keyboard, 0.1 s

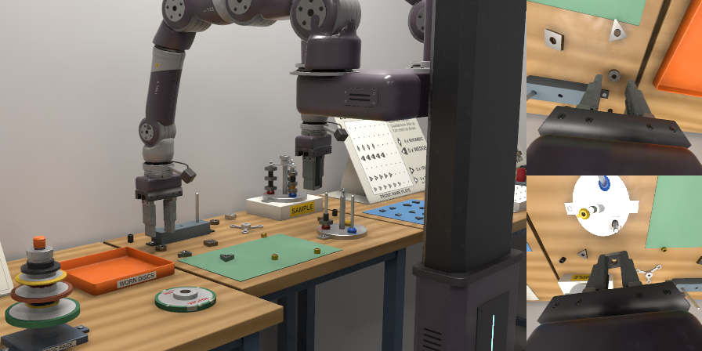R 125 327 1734, -1 100 1, -58 0 -81, 25. L -231 397 1544, 0 100 0, -71 1 -70, 43. Base. Camera 446, 0 17 98, 100 0 0

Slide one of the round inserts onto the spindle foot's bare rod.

R> d7 r8 s7 e2 x25
